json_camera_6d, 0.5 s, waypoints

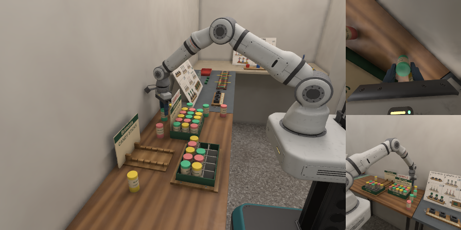R -48 -20 1172, 4 89 45, -49 -38 79, 38. Base. Camera 569, -4 -89 -45
{"arm": {"position": [-0.048, -0.020, 1.172], "rotation": [-0.872, 0.250, -0.420, -0.488, -0.378, 0.787], "gripper": 0.038}, "base": [0.000, 0.000, 0.000]}

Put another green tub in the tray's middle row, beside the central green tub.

{"arm": {"position": [-0.050, -0.032, 1.162], "rotation": [-0.874, 0.248, -0.419, -0.485, -0.378, 0.788], "gripper": 0.029}, "base": [0.000, 0.000, 0.000]}
